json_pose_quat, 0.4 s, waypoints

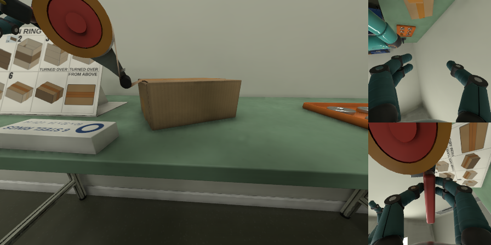R 470 225 223, 96 26 3, -10 46 -88, 15, tips 0 -17 144, 12 16 147, -12 15 146. L 490 218 461, 31 -86 -40, 95 24 20, 70, tips 0 44 146, 12 -43 147, -12 -43 147. Base. Head -8 22. Camera 191 -13 122, 92 -13 -38, -14 -99 0
{"right": {"position": [0.470, 0.225, 0.223], "rotation": [0.659, -0.433, 0.545, -0.284], "gripper": 0.015, "thumb": [0.000, -0.017, 0.144], "index": [0.012, 0.016, 0.147], "middle": [-0.012, 0.015, 0.146]}, "left": {"position": [0.490, 0.218, 0.461], "rotation": [0.479, 0.557, 0.625, -0.263], "gripper": 0.070, "thumb": [0.000, 0.044, 0.146], "index": [0.012, -0.043, 0.147], "middle": [-0.012, -0.043, 0.147]}, "base": [0.000, 0.000, 0.000], "head": [-0.139, 0.384]}

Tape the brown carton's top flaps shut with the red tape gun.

{"right": {"position": [0.463, 0.252, 0.176], "rotation": [0.611, -0.510, 0.478, -0.372], "gripper": 0.001, "thumb": [0.000, 0.014, 0.127], "index": [0.012, -0.011, 0.134], "middle": [-0.012, -0.012, 0.132]}, "left": {"position": [0.490, 0.217, 0.460]}}
